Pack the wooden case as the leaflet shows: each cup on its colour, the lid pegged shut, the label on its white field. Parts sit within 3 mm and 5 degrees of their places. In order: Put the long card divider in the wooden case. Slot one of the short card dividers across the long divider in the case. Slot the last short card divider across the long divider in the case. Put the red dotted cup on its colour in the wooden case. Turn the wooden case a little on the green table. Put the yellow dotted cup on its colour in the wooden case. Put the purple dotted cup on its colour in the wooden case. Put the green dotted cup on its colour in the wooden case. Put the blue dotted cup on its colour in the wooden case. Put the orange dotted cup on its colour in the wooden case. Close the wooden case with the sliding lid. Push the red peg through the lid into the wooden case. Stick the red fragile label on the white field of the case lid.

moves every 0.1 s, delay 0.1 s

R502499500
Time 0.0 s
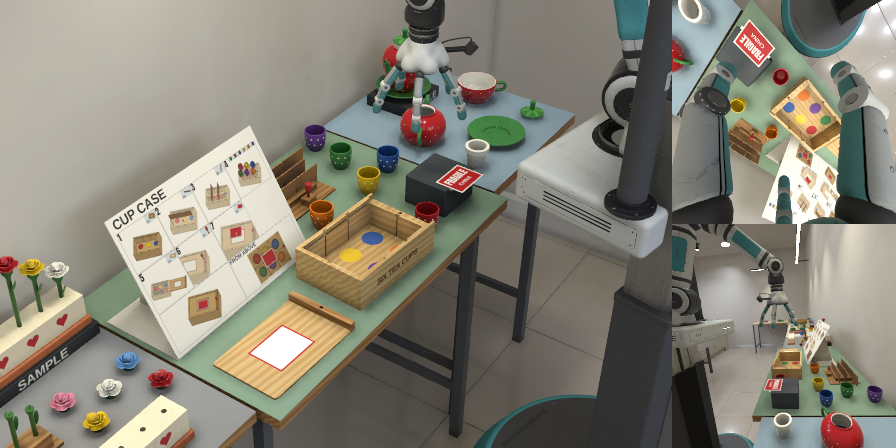C536 R545778733500600500429500430158t500410647i585472647m553573647r447573647l415472647e622659697

Ri502499499l498499499
Ri510497495l490497495
Ri519494489l481494489
Ri518494489l482494489
Ri516495489l484495489
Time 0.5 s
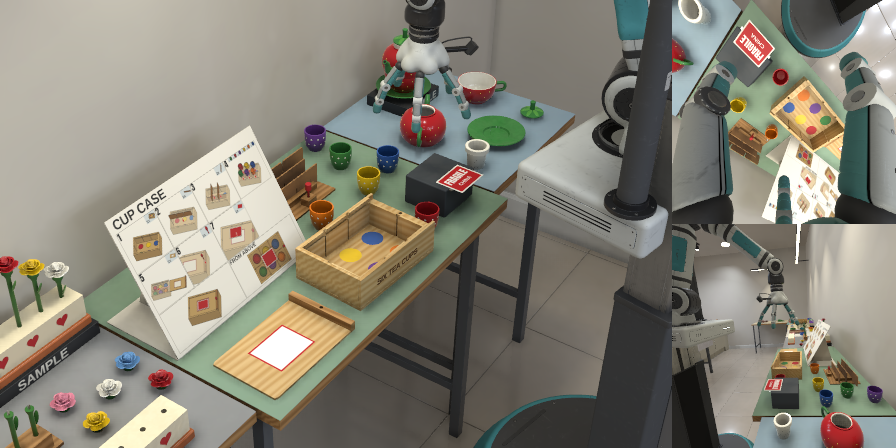C536 R545778733500600500429500430158t500410647i598468640m553573647r447573647l402468640e623659697

Ri512496491l488496491
hold
hold
R501499500
B503505500
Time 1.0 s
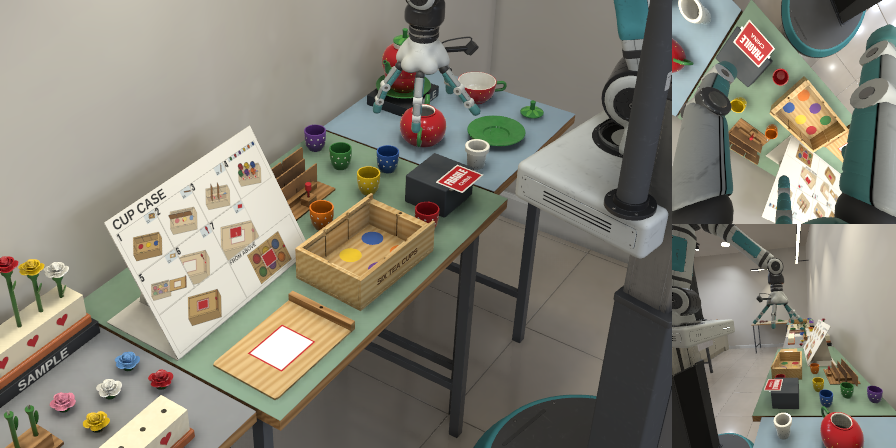C536 R545778733500600500429500430158t500410647i613463629m553573647r447573647l387463629e623659697

B510516500
B519529500
B524536501
B524536501
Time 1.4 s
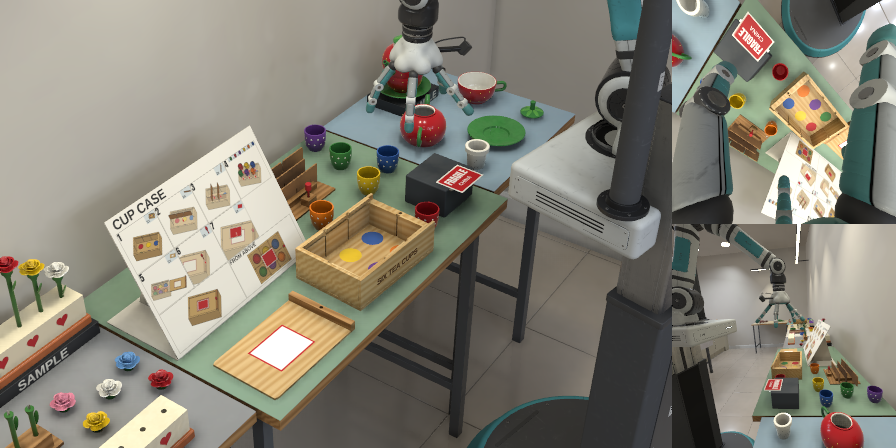C536 R540778732500600500429500430158t500410647i613463629m553573647r447573647l387463629e615659696

B517527500
B508512500
hold
hold
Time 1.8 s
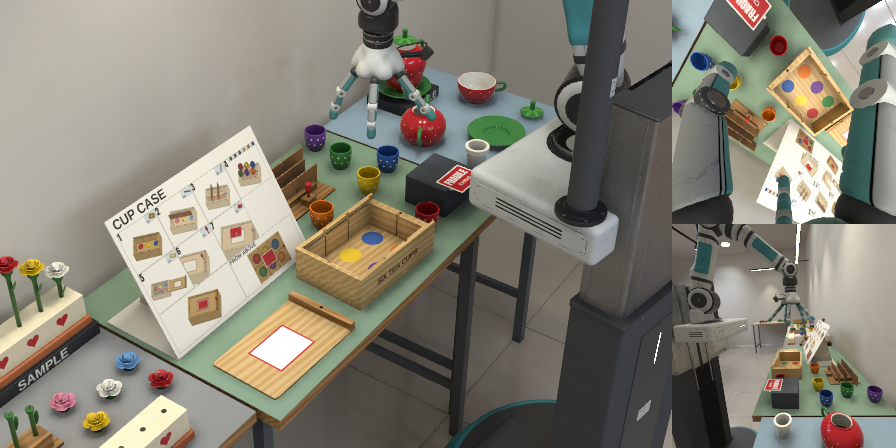C536 R523779729501600500429501430158t500410647i613463629m553573647r447573647l387463629e602659693

hold
hold
hold
hold
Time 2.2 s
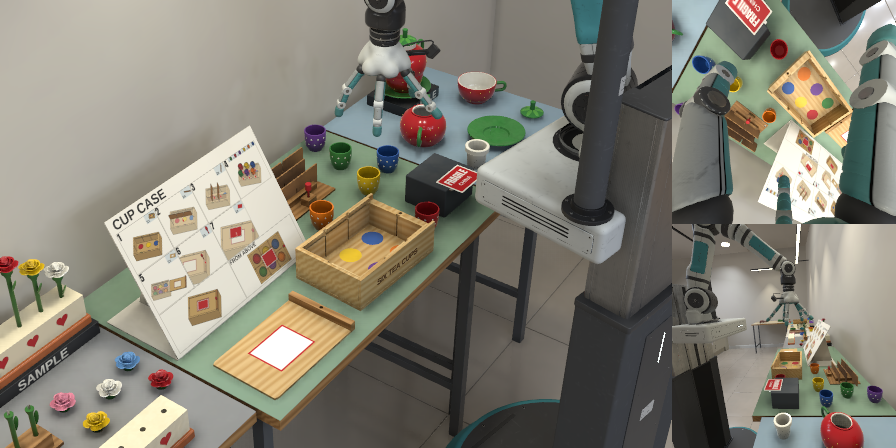C536 R526778729500600500429500430158t500410647i613463629m553573647r447573647l387463629e603659693

hold
hold
R491508508501507501500t500504500m498497500r502497500
R479518517501515501500t500507500m496494500r504494500
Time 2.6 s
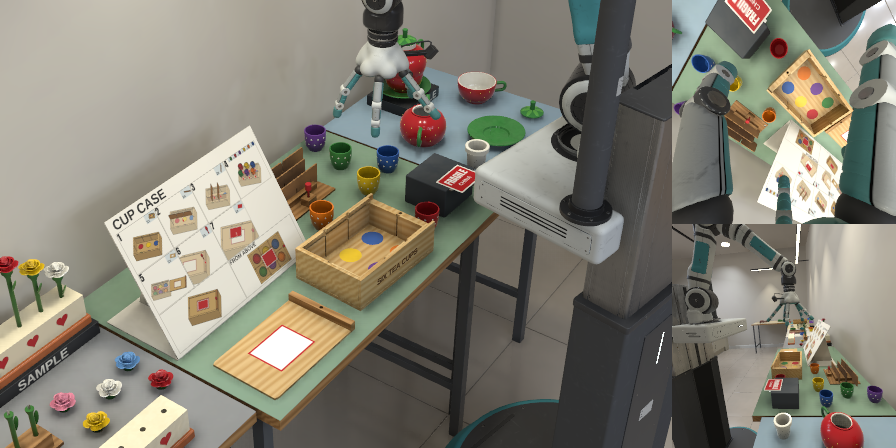C536 R525778729500600500429500430158t500410647i613463629m553573647r447573647l387463629e602659693

R469527525501521501500t500510500m494492500r506492500
R464530530502524502500t500510500m494492500r506492500
R463532532503526502500t500509500m494492500r506492500
R463532532503527502500t500507500m494492500r506492500
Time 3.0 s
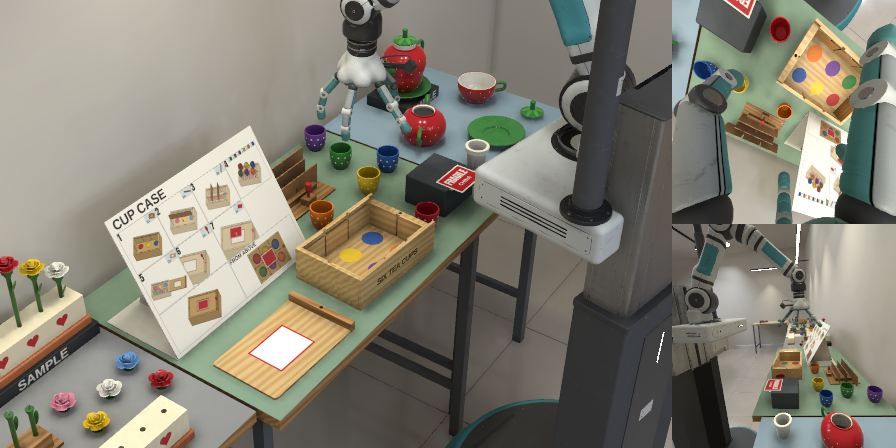C536 R513788739499600502412500452143t500421647i613463629m547564647r453564647l387463629e588665701

R463532531503527501500t500505500m494491500r506491500
R462532531503527501500t500505500m494491500r506491500
R462532531503527501500t500506500m494491500r506491500
R462532532504526501500t500507500m493491500r507491500
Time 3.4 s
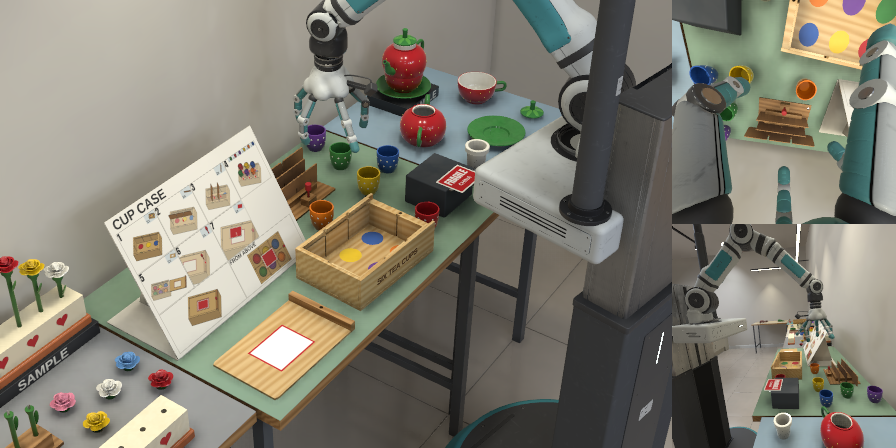C536 R496803752500600506401501490121t500429647i613463629m540554647r460554647l387463629e569679711

R462532532504526501500t500508500m493491500r507491500
R463531530503526501500t500508500m493491500r507491500
R466528528503524500500t500508500m493491500r507491500
R470525525503521500500t500508500m493491500r507491500
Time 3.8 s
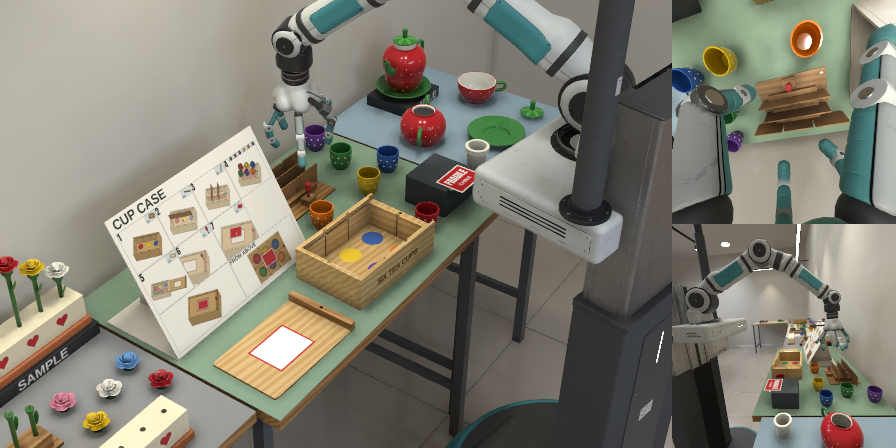C536 R480817765503599509404501528098t500438647i613463629m532544647r468544647l387463629e555700719

R473522522503519500500t500508500m493490500r507490500
R478518518502516500500t500509500m493490500r507490500
R485513513501511500500t500510500m493490500r507490500
R493505507501505501500t500511500m493490500r507490500
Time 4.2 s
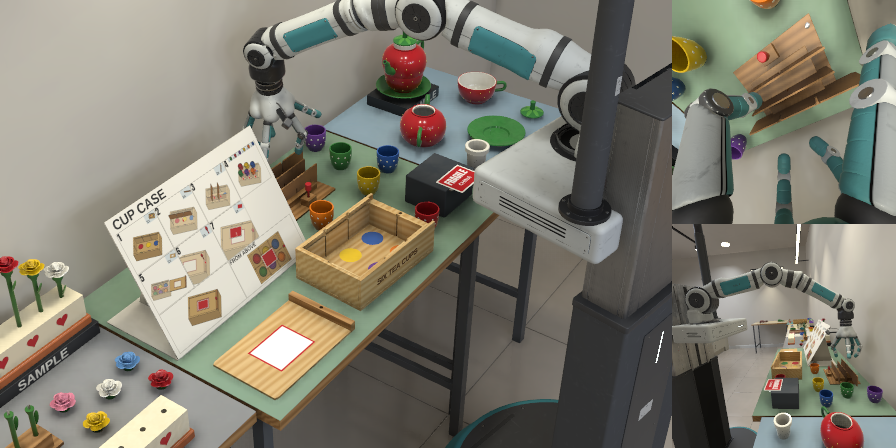C536 R468827775508599511416501554073t500448647i613463629m524533647r476533647l387463629e546723724

Rt500511499m493490499r507490499
Rt500512499m493490499r507490499
R502499499t500512500m493490500r507490500
Rt500512500m493490500r507490500
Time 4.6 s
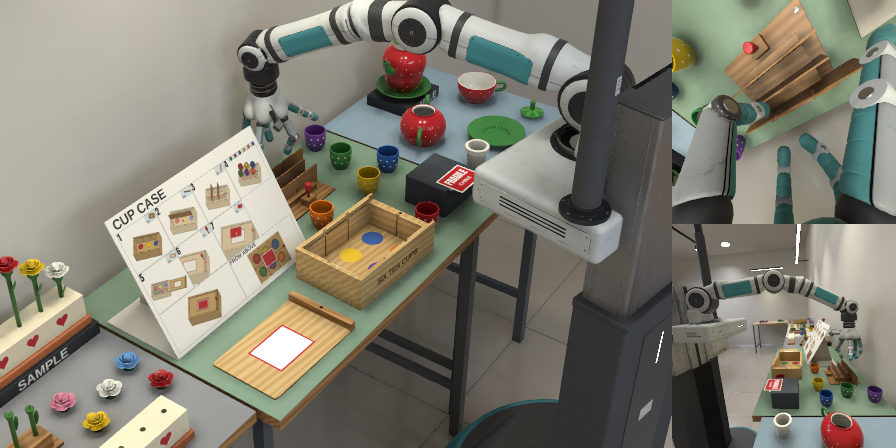C536 R466828776508599511418500558045t500462646i613463629m516522647r484521647l387463629e545729725

Rt500511500m497496500r503496500
R503498500t500511500m497496499r503496499
Rt500511500m498497500r502497500
Rm499498499r501498499
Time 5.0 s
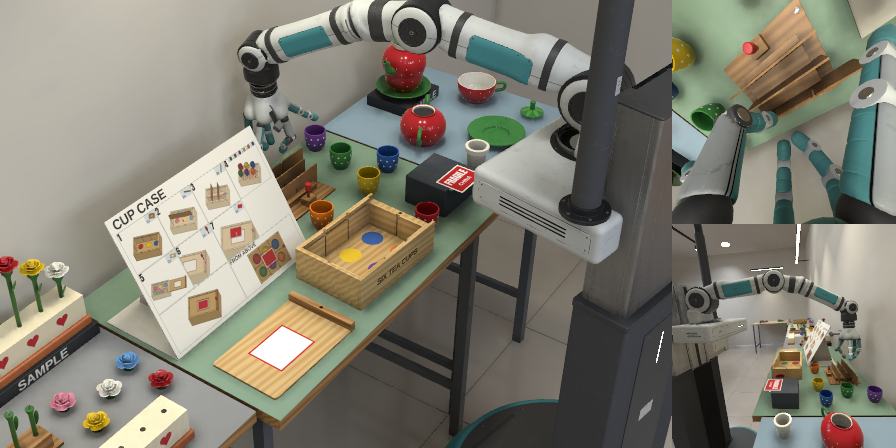C536 R466828776508599511418500558023t500476647i613463629m510514647r490514647l387463629e545728725

R502499499t500508495i499501501m494491495r506491495l501501501
Rt500501500i500500499m499499500r501499500l500500499
Rt500501501i500500499m501501501r499501501l500500499
R502502500t500506498i498500501m497497498r503497498l502500501e499508500
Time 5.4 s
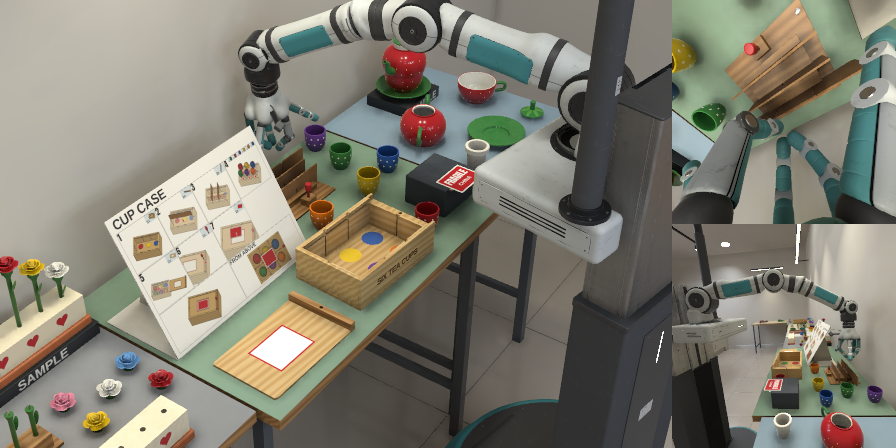C536 R466828776508599511418500558008t500486644i612464630m507508645r493508645l388464630e545728725

R502510500t500499501i501500499m500502501r500502501l499500499e499515500
R502517500t500499501m500501501r500501501e499522500
R501519500t500504498i500500501m497497498r503497498l500500501e499524500
R501517500t500500501i501500500m501501501r499501501l499500500e499522500
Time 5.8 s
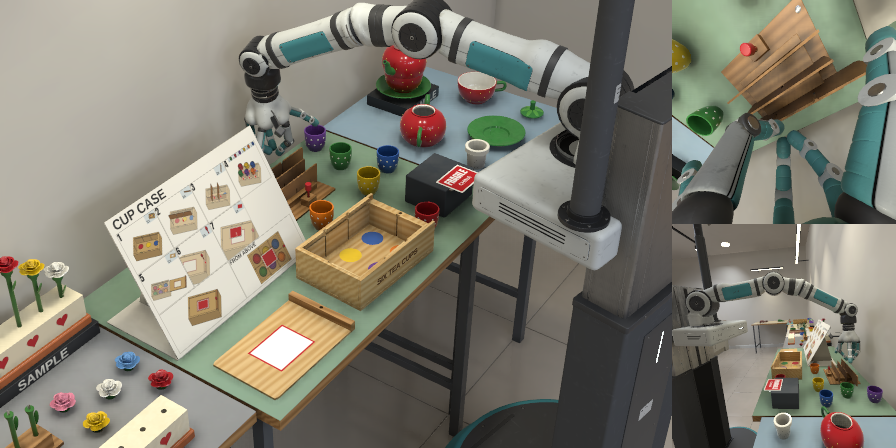C536 R466833776508599511418500558010t500486646i612464630m508510646r492510646l388464630e545732725

R501509500t500500501
Rm501503501r499503501
hold
hold
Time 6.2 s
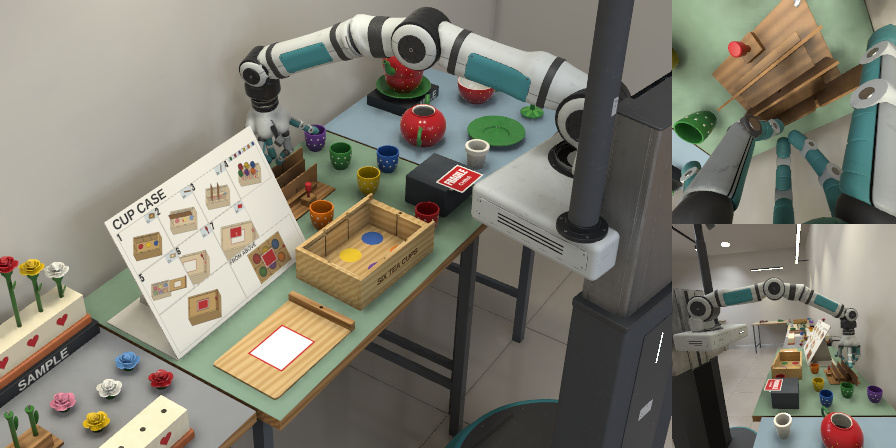C536 R466838776508599511418500558011t500486647i613464629m508510647r492510647l387464629e545737725

hold
R502500500
R501506500
R500512500
R500514499
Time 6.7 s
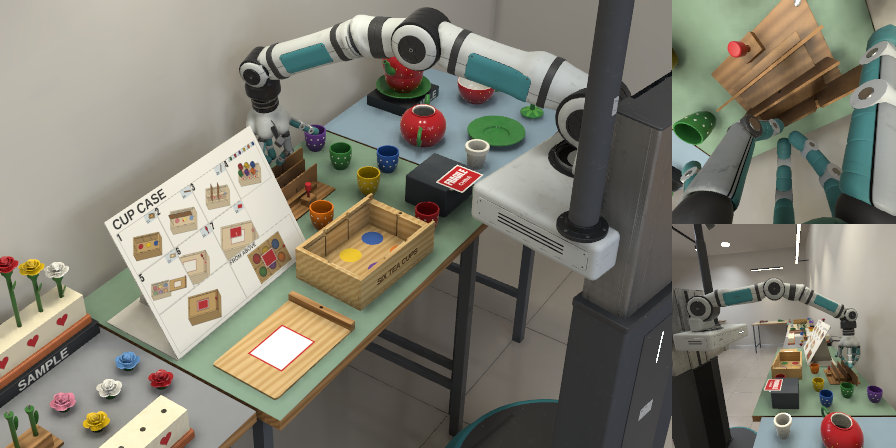C536 R466839776508599511418500558012t500486647i613464629m508511646r492511646l387464629e545738725

R501511499
R501507500
R501504500t500502500m499499500r501499500
R502502500t500505500m497496500r503496500
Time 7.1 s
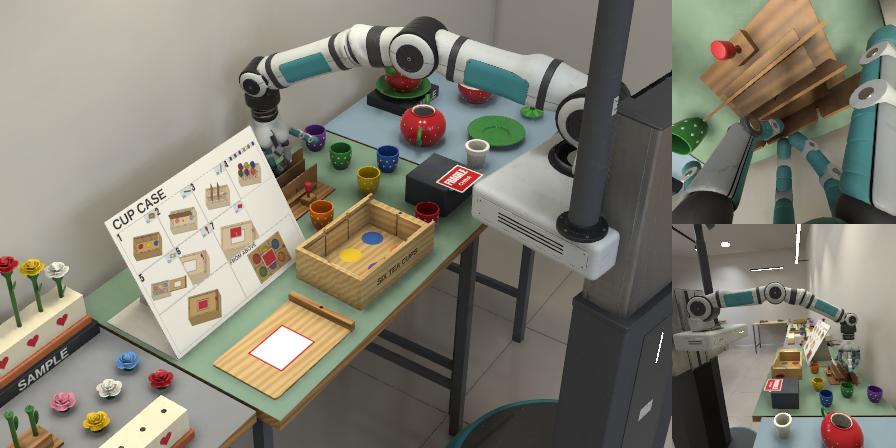C536 R465844776508599511418500558012t500486647i613464629m508511646r492511646l387464629e544743725

R502501500t500505500
Rt500506500m497496500r503496500
Rt500506500m496495501r504495501
R502499499t500500499m496495502r504495502
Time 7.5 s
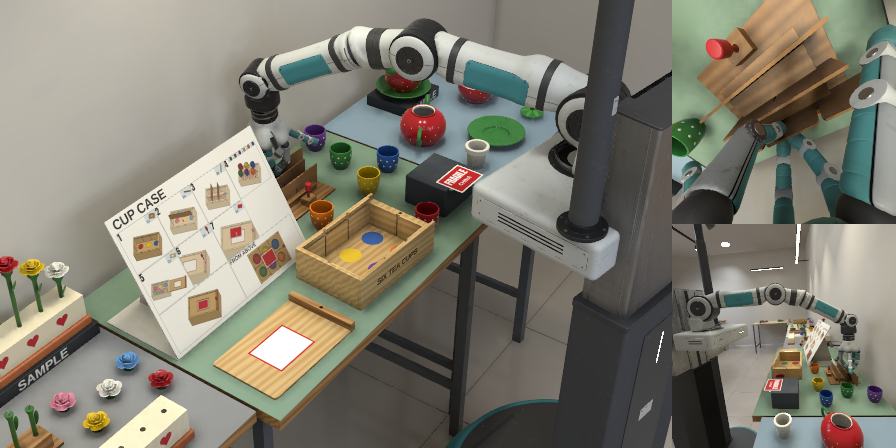C536 R465845776508599511418500558005t500491647i613464629m507508647r493508647l387464629e544743725

Rt500504497m497497497r503497497
Rt500507495i497501502m495494493r505494493l503501502
R502497500t500511494i494502506m494493491r506494491l506502506
R502481500t500509495
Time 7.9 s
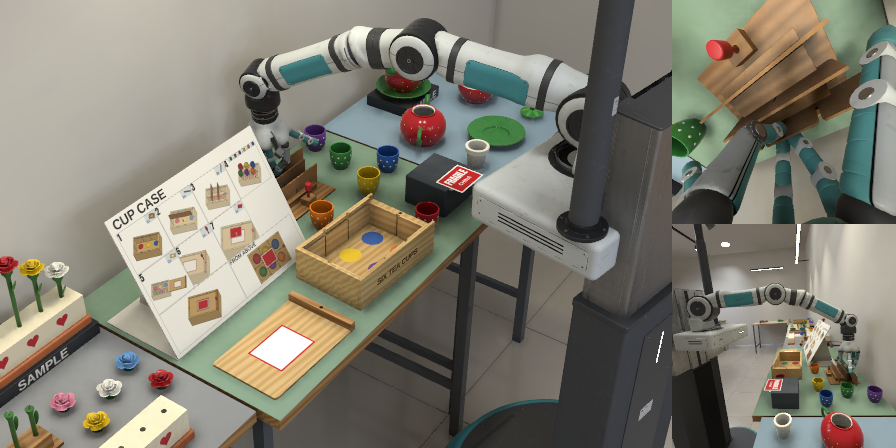C536 R466845776508599511418500558002t500492647i612464630m506507649r494507649l388464630e544743725

R503464499i494502505l506502505
R510451495500501500500t500506496i494502505r506492494l506502505
R520449491i494502505l506502505
R530458486500501500500i494502504l506502504
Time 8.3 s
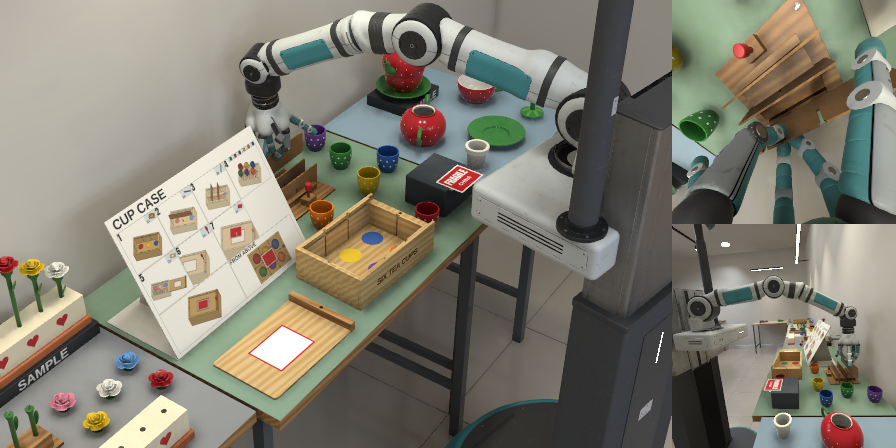C536 R467833775508599511419500558002t500494646i605466636m506508647r494508647l395466636e546732724

R539473481
R545485478
R550493474500501499500t500507496i496501503m494493495r506492495l504501503
R554500467i494501503l506501503
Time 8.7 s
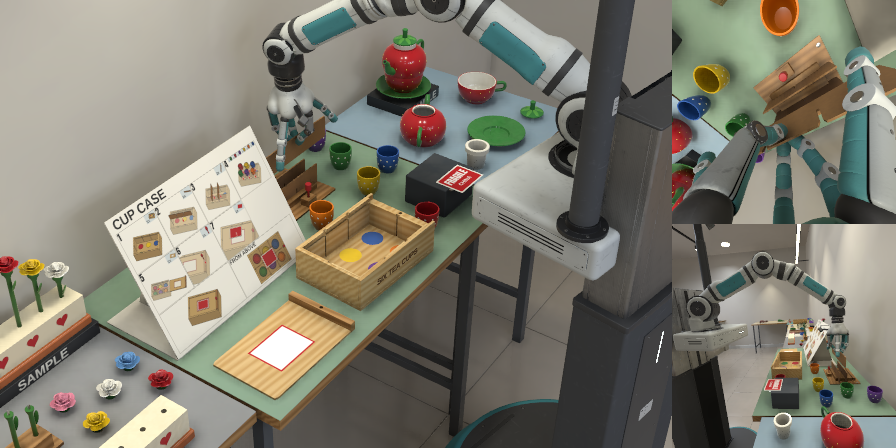C536 R482820768507599512419499559002t500494646i599468640m506508647r494508647l401468640e556707719

R551504459499501500500i496501502l504501502
R545505452499501500500i500500499l500500499
R538505446499502499500i498501501r506493495l502501501
R532505443i496501502l504501502
